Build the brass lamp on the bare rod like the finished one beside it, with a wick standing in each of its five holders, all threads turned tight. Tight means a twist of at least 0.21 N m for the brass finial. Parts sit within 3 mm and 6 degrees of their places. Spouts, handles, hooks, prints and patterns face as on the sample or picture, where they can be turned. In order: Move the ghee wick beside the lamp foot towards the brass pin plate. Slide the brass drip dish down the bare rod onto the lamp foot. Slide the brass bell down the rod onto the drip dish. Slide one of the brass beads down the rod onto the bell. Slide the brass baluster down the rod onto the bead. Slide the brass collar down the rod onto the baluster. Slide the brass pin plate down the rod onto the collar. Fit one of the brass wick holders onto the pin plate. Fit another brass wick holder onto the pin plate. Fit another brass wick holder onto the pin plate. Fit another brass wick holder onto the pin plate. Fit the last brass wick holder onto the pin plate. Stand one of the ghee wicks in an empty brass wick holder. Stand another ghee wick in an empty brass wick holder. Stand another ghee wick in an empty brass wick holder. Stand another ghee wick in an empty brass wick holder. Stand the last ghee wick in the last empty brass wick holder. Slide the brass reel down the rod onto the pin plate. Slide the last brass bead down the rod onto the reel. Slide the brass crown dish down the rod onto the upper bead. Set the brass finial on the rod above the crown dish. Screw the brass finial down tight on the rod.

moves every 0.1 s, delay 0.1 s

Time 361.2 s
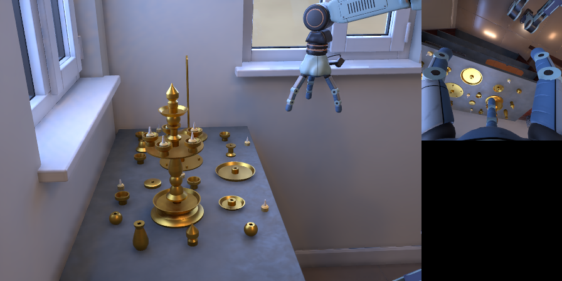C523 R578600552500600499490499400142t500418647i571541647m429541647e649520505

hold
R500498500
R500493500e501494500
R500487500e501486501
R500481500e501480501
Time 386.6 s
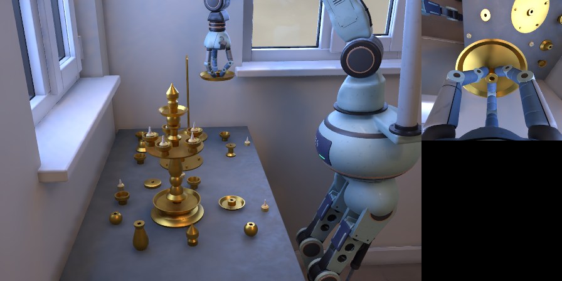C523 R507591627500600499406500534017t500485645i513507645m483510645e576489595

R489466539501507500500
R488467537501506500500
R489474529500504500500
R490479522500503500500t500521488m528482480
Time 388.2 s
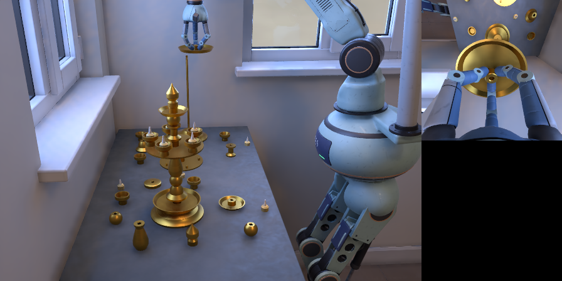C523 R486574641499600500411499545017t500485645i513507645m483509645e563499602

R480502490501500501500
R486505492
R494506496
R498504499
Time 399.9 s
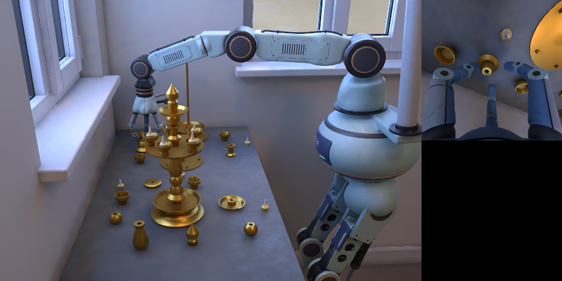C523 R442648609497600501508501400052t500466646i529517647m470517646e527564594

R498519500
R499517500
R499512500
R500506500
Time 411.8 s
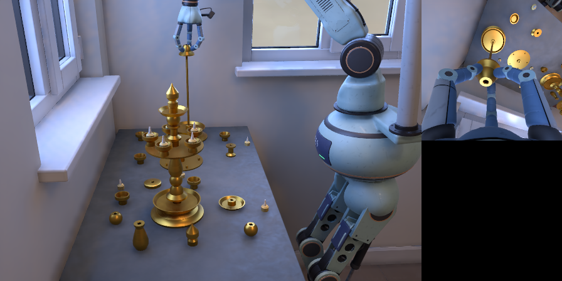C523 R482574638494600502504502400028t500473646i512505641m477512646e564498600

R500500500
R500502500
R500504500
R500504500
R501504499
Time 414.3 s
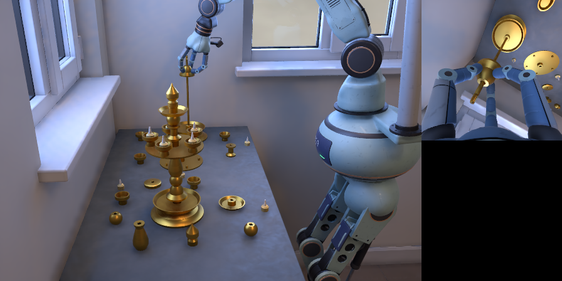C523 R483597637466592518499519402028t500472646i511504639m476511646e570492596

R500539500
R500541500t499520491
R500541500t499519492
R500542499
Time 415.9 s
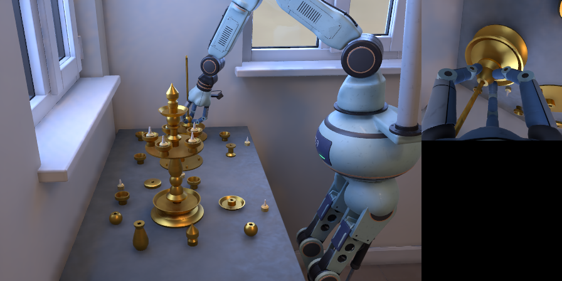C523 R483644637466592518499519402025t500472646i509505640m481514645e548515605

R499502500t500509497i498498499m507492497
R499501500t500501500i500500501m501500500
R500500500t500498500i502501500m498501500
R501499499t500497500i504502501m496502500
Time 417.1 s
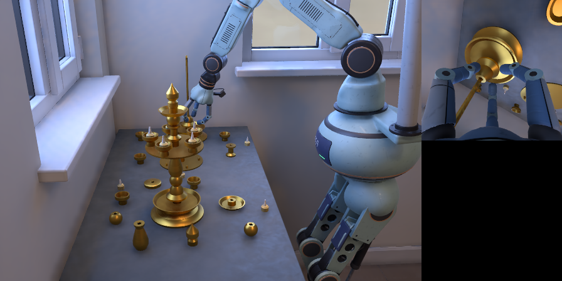C523 R485642636466592518499519402045t500468646i525514645m473517646e550512604

R501499499t500499500i503502501
R504496497
R508493496499501500500i501501501
R509493496497504500500
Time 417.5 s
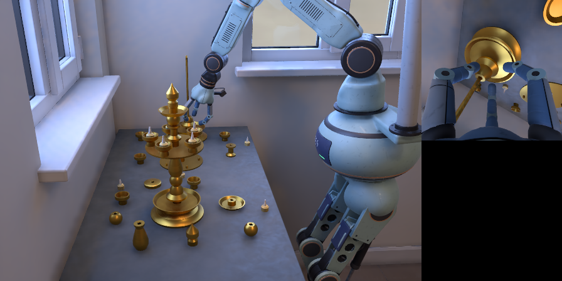C523 R486641635466592518499519402049t500467646i528516646m472517647e551512603

R507495498496508499500
R506496498495511499500
R507496498495513499500
R508496498494514498500
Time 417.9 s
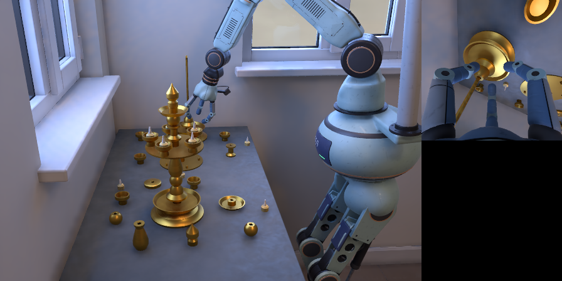C523 R490638634469594517486513402049t500467646i528516647m472517647e553509602

R507497499494515498500i499499500m500499500
R507497500494515499500t500505499i493496498m506496498
R508498500494516499500t500503500i498499500m502498500
R508499500494516498500t500506498i492495497m508495497
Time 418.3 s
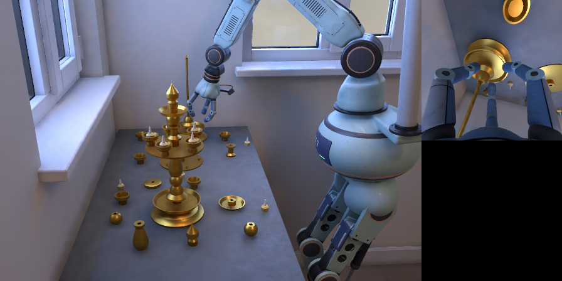C523 R494637634475596514461504408042t500470646i525514646m475514646e555507602

R507499500494516498500t500499500i501500500m499500500
R507499500494515498500t500499501i502501501m498501501
R507499501495515498500
R506500501495514498500
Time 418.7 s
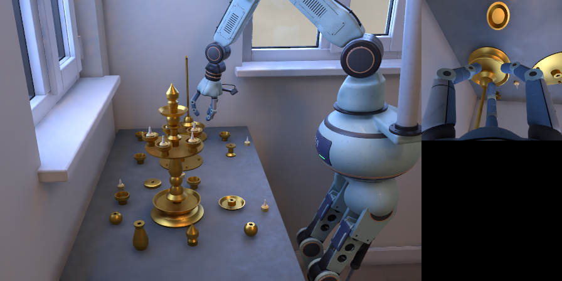C523 R497637633480597511443498418042t500470646i525514646m475514646e555506603

R505500500495514498500i501501500
R506500501496514498500
R506500501496514498500
R507500501496515497500
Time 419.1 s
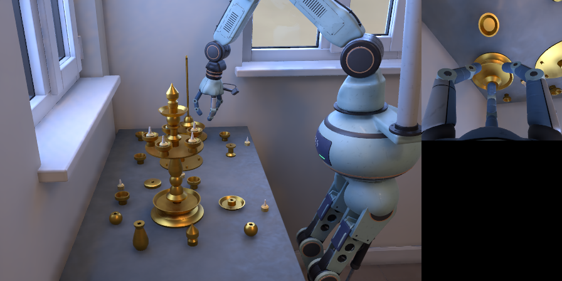C523 R499637634485599508427495432043t500470647i526515647m474515647e556506604

R508501502496517497500
R508501502496517497500
R508501502496517496500
R508501501496517496500
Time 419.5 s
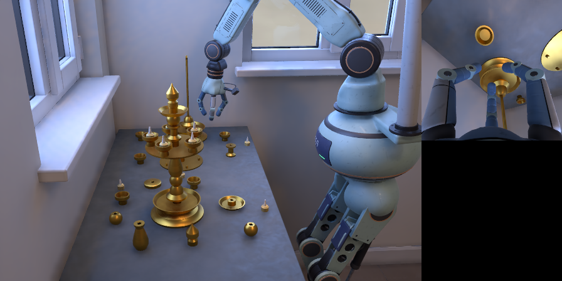C523 R503637634491600505412495453043t500470647i526515647m474515647e556507605

R508501501497517497500
R509502501497516497500
R509503501498515496500
R508503501498512497500
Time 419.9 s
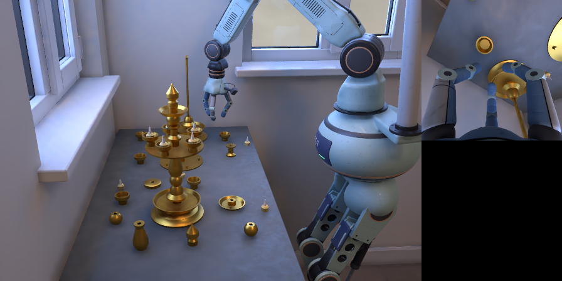C523 R507638635497600501403498476043t500470647i526515647m474515647e556508606

R506502501499508498500
R504501500
hold
R500500500500500500500
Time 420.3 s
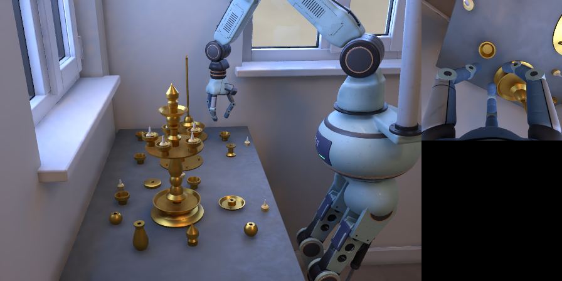C523 R509638635500600500401500487043t500470647i526515647m474515647e556508607

hold
R500500500
B500502500
B500505500
B500509500
B500513500
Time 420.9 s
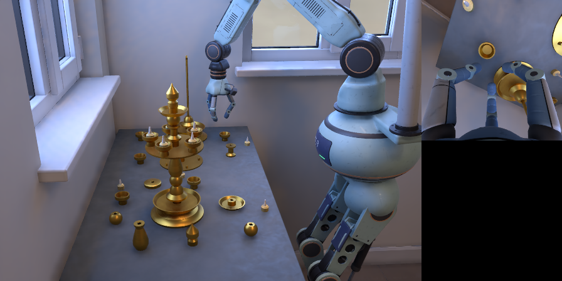C523 R509638633500600500401500487043t500470647i526515647m474515647e556508605

B500516500
B500519500
B500522500
B500525500
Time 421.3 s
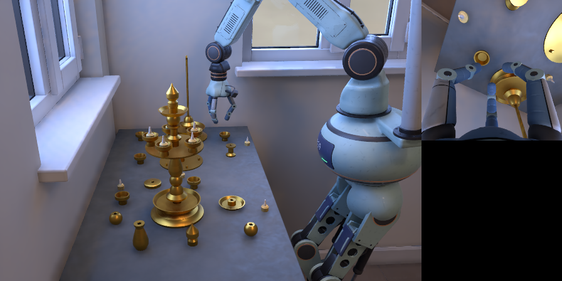C523 R509638627500600500401500487043t500470647i526515647m474515647e556508600

B500528500
B500531500
B500532500
B500534500
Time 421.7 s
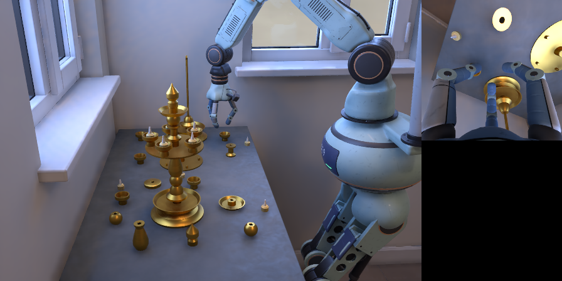C523 R510638613500600500401500487043t500470647i526515647m474515647e557508584

B500536500
B500537500
B500538500
B500539500
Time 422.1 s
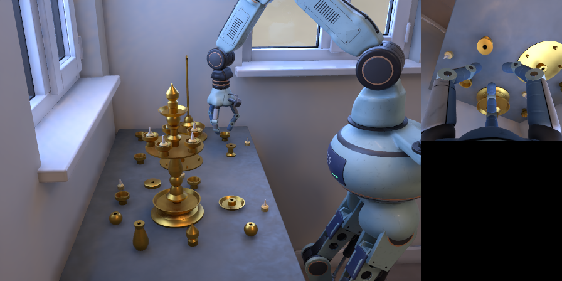C523 R511638599500600500401500487043t500470647i526515647m474515647e557508572

B500538500
B500538500
B500537500
B499537500
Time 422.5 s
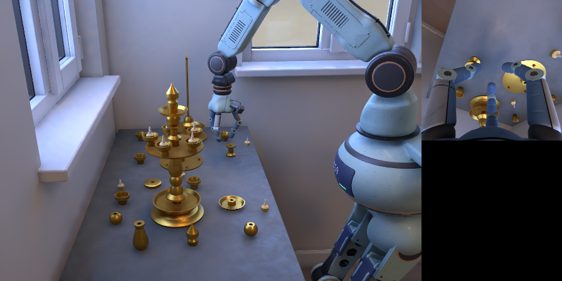C523 R512638580500600500401500487043t500470647i526515647m474515647e559508551

B499536500
B500534500
B500532500
B500530500
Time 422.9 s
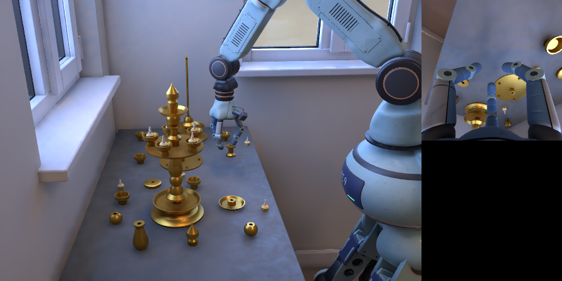C523 R513638567500600500401500487043t500470647i526515647m474515647e559508539

B500527500
B500524500
B500521501
B500518501
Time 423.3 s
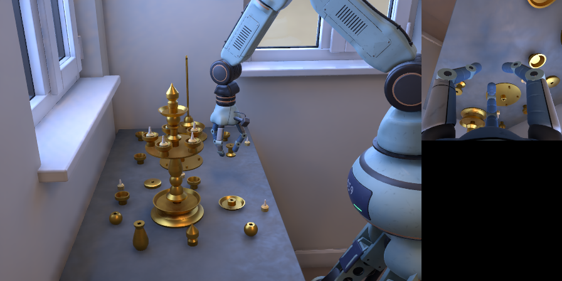C523 R514638553500600500401500487043t500470647i526515647m474515647e560508525

B500515500
B500512499
B500509500
hold
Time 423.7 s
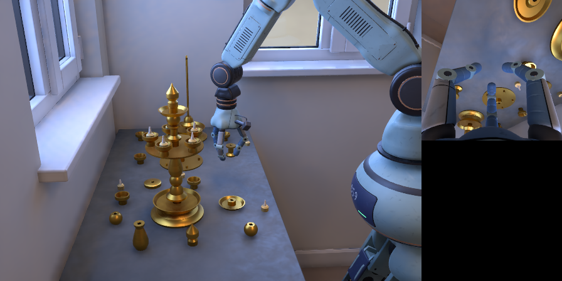C523 R514638547500600500401500487043t500470647i526515647m474515647e560508520

B500501500
B500501500
B500502500
B500503500
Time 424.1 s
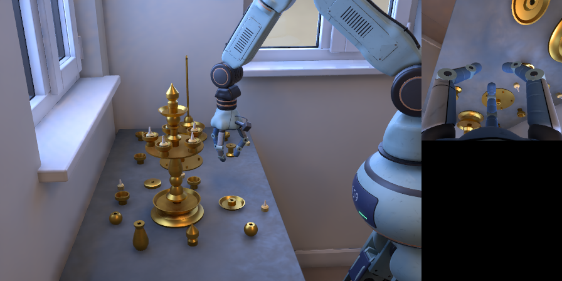C523 R514638547500600500401500487043t500470647i526515647m474515647e560508519

B500504500
B500504500
B500505500
B500506500
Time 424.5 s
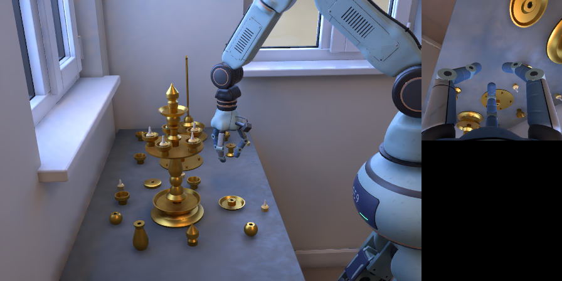C523 R514638545500600500401500487043t500470647i526515647m474515647e561508517

B500507500
B500508500
B500508500
B500509500
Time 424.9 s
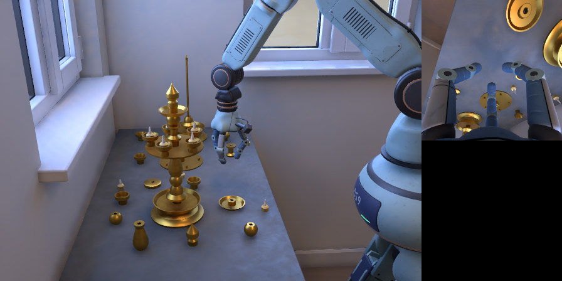C523 R514638542500600500401500487043t500470647i526515647m474515647e561508515

B500510500
B500510500
B500510500
B500510500
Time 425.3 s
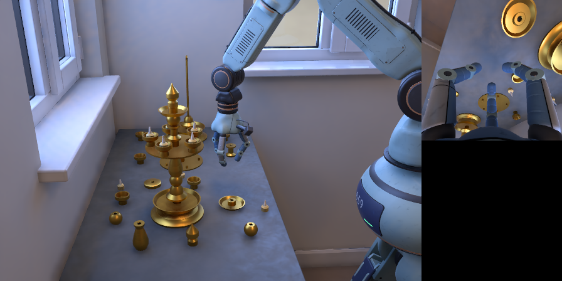C523 R514638538500600500401500487043t500470647i526515647m474515647e561508511

B500510500
B500510500
B500511500
B500511500
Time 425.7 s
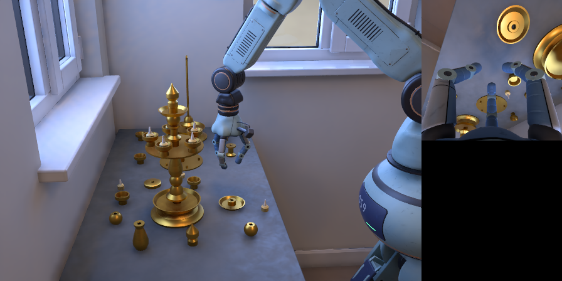C523 R515638533500600500401500487043t500470647i526515647m474515647e561508505

B500511500
B500510500
B500510500
B500510500
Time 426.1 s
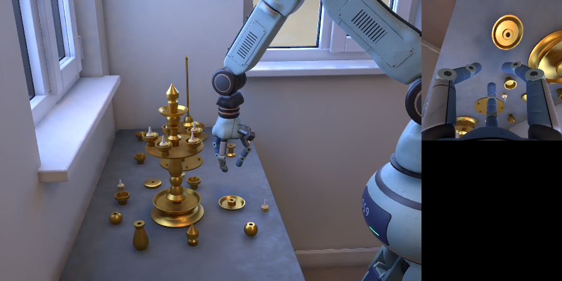C523 R515638528500600500401500487043t500470647i526515647m474515647e561508500

B500509500
B500509500
B500508500
B500507500
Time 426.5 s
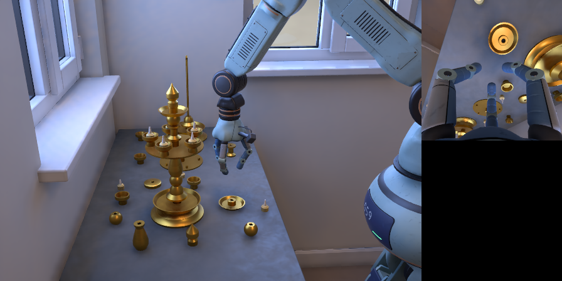C523 R515638525500600500401500487043t500470647i526515647m474515647e562508497

B500507500
B500506500
B500505500
B500504500
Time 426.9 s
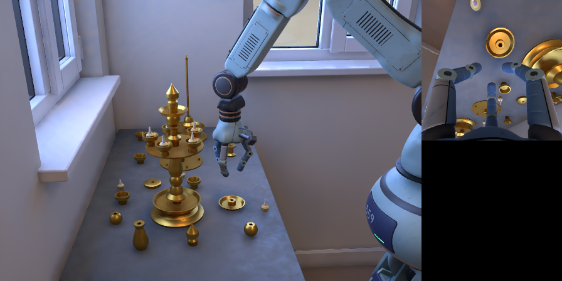C523 R515638522500600500401500487043t500470647i526515647m474515647e562508494

B500504500
hold
B500502500
hold
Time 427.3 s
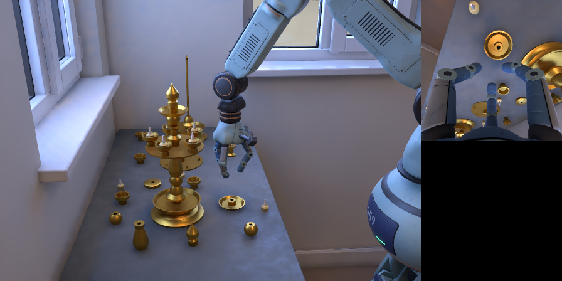C523 R515638520500600500401500487043t500470647i526515647m474515647e562508493

hold
hold
hold
hold
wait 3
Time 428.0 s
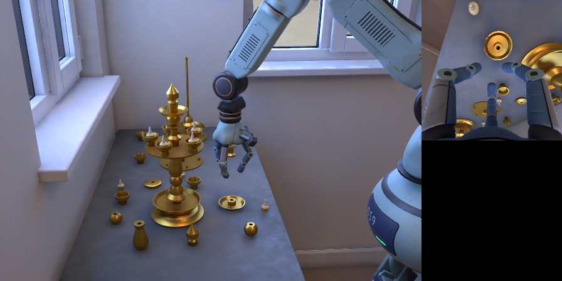C523 R515638520500600500401500487043t500470647i526515647m474515647e562508492

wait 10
R501498490
R503496478
R502494465501503501500
R501493455501506501500
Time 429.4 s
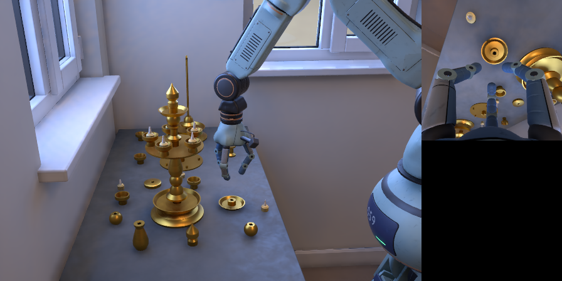C523 R516637513500600500401500487043t500470647i526515647m474515647e562506490

R497492450501509501500
R493493448502511502500
R487493448502513503500
R481493450502514503500
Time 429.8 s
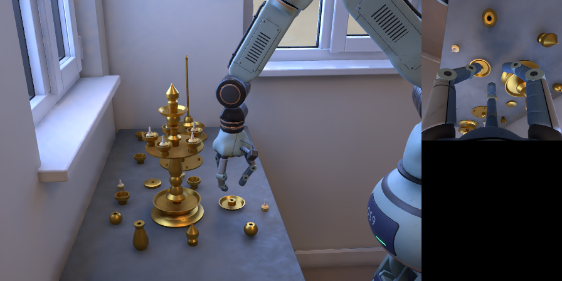C523 R514634492498600504400498502043t500470647i526515647m474515647e564501478

R475495454501515503500
R469496456501515504500
R465497461502516504500
R461497466502516505500
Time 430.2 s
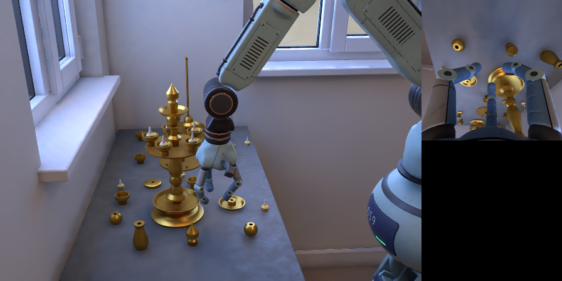C523 R500632470494599509404492526043t500470647i526515647m474515647e560503463

R456498471501517505500
R452499476501517505500
R449500485501517505500
R448501494501516505500
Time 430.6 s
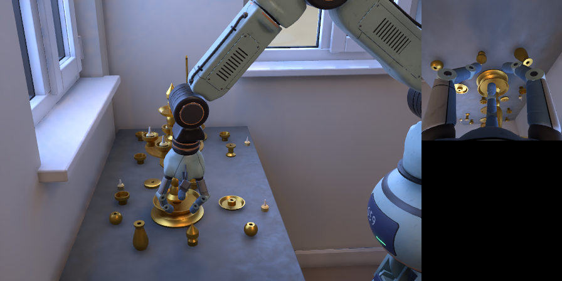C523 R479631460490599513414485550043t500470647i526515647m474515647e552513457

R449502506501515505500
R450503516501515505500
R455505526501514505500
R460506534501513505500
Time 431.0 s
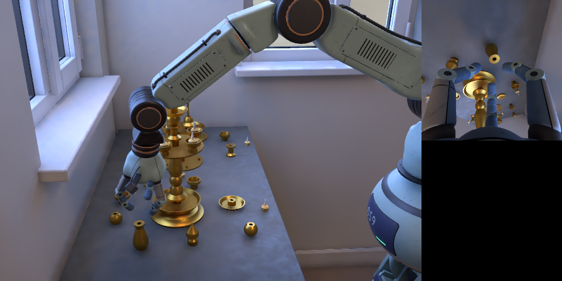C523 R458632466488598517429479567043t500470647i526515647m474515647e542529459

R464508538501512505500
R466512541501511504500
R469518541501508503500
R473523537501504503500
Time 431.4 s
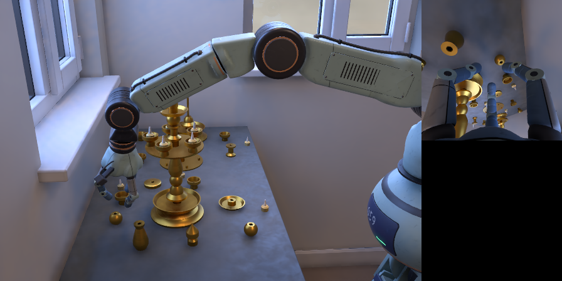C523 R443637482486597520441476577043t500470647i526515647m474515647e534550466

R481525526
R488523513
R494516505
R498507501
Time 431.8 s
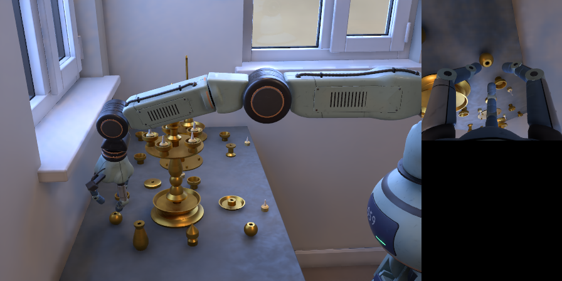C523 R438646490485597521443475578043t500470647i526515647m474515647e532569470

R499501500
hold
hold
hold
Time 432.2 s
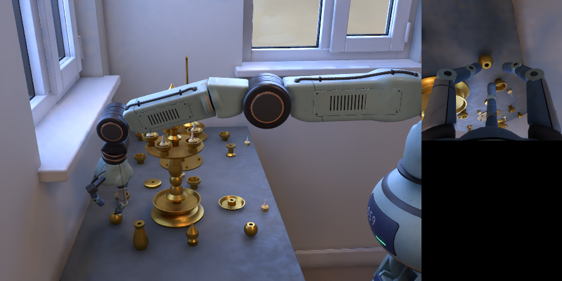C523 R437647490484597521443474578043t500470647i526515647m474515647e532572470

R501507498501498501500
R501514496502496501500
R501517496502496501500
R501520498501497501500
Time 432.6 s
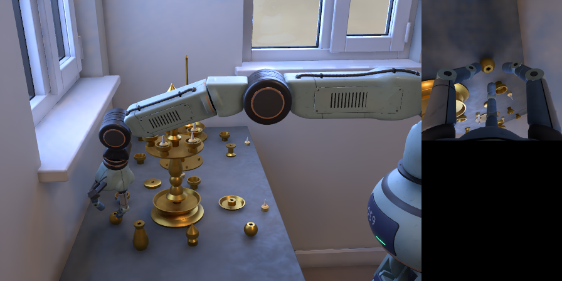C523 R438652489482596522440472575043t500470647i526515647m474515647e532570469

R501518499
R500514500
hold
R500502500
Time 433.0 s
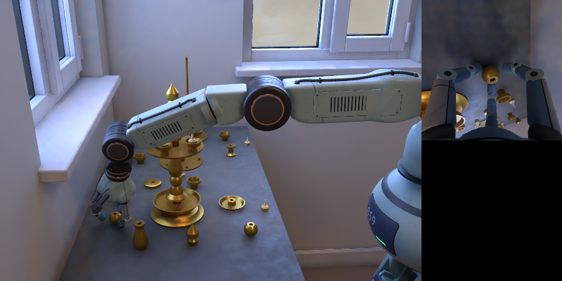C523 R438658488482596522439471574043t500471646i526515647m474515647e532573469

Rt500504500i496498500m504498500
hold
Rt500504500i496498500m504498500
Rt500504500i496498500m500501500
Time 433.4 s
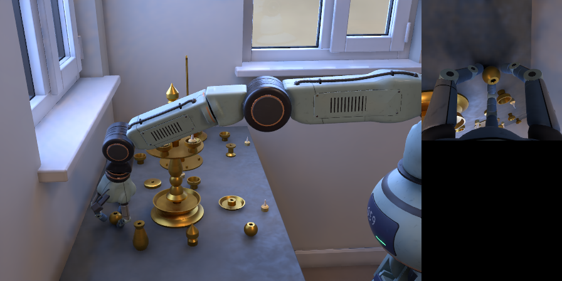C523 R438658488482596522439471574037t500474646i523513647m477513647e532573469

R500500500t500504500i496498500m499501500
Rt500499500i496497500
Rt500501499i499499499m502498499
Rt500505498i495497497m507496497
